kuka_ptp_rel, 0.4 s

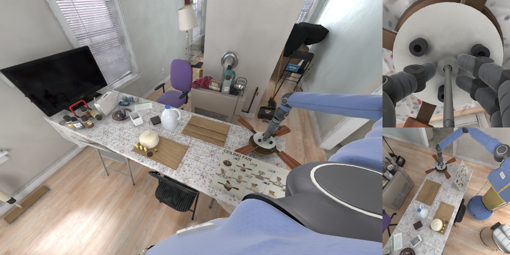R joints 62 86 -90 83 -62 1 154, 514 -859 884, -1 0 -100, 40 -92 -1, 26, tips 0 -25 176, 15 23 178, -15 25 178. Torso joints 882. Base. Head -23 46. Camera 129 -44 1699, 64 -27 -72, -39 -92 -1

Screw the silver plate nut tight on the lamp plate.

PTP_REL {A1 -0.69, A2 -0.29, A3 0.46, A4 -0.46, A5 0.17, A6 0.30, A7 6.54}
GRIP(16.3)
SET_thumb({thumb_x 0.0, thumb_y 6.3, thumb_z -0.1})
SET_index({index_x 0.0, index_y -4.2, index_z -0.2})
SET_middle({middle_x 0.0, middle_y -5.9, middle_z -0.1})
